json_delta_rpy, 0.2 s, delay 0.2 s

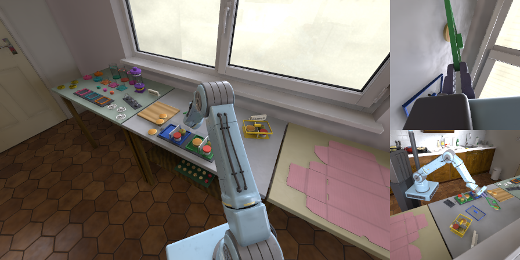R 768 -94 889, 82 -36 -45, 51 8 86, 9. Base. Head -18 42. Camera 20 159 1462, 71 -23 -67, -31 -95 0

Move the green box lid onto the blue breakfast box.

{"arm": {"position": {"x": -21.0, "y": 9.7, "z": 2.6}, "rotation": {"roll": -0.6, "pitch": 1.6, "yaw": -1.7}, "grip": 0.00}}
